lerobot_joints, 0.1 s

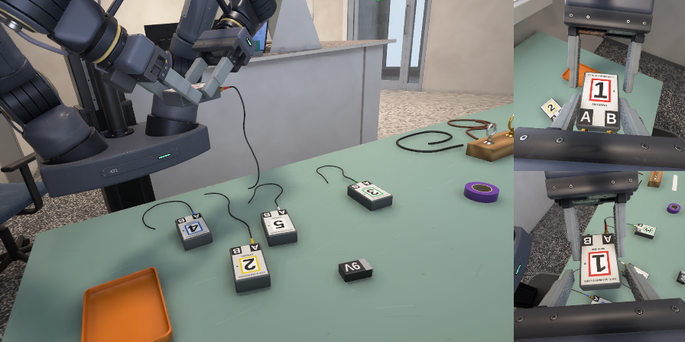R joints -6 37 8 79 26 69 82, 504 2 279, -15 73 -66, 98 21 0, 74. L joints 0 24 7 98 35 49 86, 497 42 281, 16 -76 -62, -98 -21 1, 54. Torso joints 502. Camera 1022 -207 362, -76 52 -40, 59 80 -9
{"right_j1.pos": -5.8, "right_j2.pos": 37.4, "right_j3.pos": 7.9, "right_j4.pos": 78.9, "right_j5.pos": 25.8, "right_j6.pos": 69.4, "right_j7.pos": 81.6, "right_grip.pos": 67, "left_j1.pos": -0.1, "left_j2.pos": 23.8, "left_j3.pos": 7.4, "left_j4.pos": 98.4, "left_j5.pos": 35.0, "left_j6.pos": 49.4, "left_j7.pos": 85.6, "left_grip.pos": 49, "t1.pos": 501.7}

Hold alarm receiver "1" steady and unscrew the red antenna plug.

{"right_j1.pos": -5.8, "right_j2.pos": 37.3, "right_j3.pos": 7.9, "right_j4.pos": 78.9, "right_j5.pos": 25.8, "right_j6.pos": 69.4, "right_j7.pos": 81.7, "right_grip.pos": 67, "left_j1.pos": -0.1, "left_j2.pos": 23.8, "left_j3.pos": 7.4, "left_j4.pos": 98.4, "left_j5.pos": 35.1, "left_j6.pos": 49.4, "left_j7.pos": 85.6, "left_grip.pos": 41, "t1.pos": 501.8}
